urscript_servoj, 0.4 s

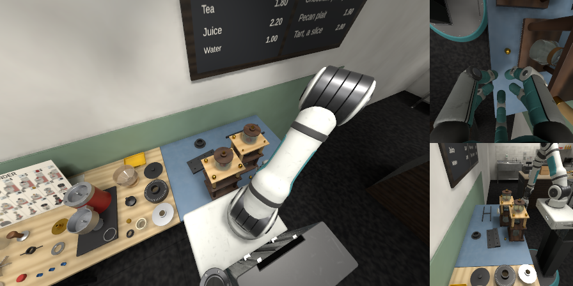R joints 66 27 142 73 11 -83, 242 -290 160, 22 -4 -98, 56 -81 16, 32, tips 0 -24 147, 23 -8 147, 14 19 146, -14 20 146, -23 -7 146. Torso joints 852. Base. Head -25 52. Camera 9 153 972, 56 -26 -79, -42 -91 0
servoj([1.1433, 0.4717, 2.4852, 1.2681, 0.1913, -1.4445])
rq_move(203)
set_thumb([0.000, -0.024, 0.147])
set_index([0.023, -0.008, 0.147])
set_middle([0.014, 0.019, 0.146])
set_ring([-0.014, 0.020, 0.146])
set_little([-0.023, -0.007, 0.146])
set_torso([0.852])
set_base([0.000, 0.000, 0.0000])
set_head([-0.4361, 0.9068])

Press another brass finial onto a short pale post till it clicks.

servoj([1.0367, 0.6413, 2.4352, 1.9923, 0.2160, -1.8709])
set_thumb([0.000, -0.024, 0.146])
set_ring([-0.015, 0.019, 0.146])
set_little([-0.022, -0.007, 0.146])
set_base([0.000, 0.000, 0.0001])
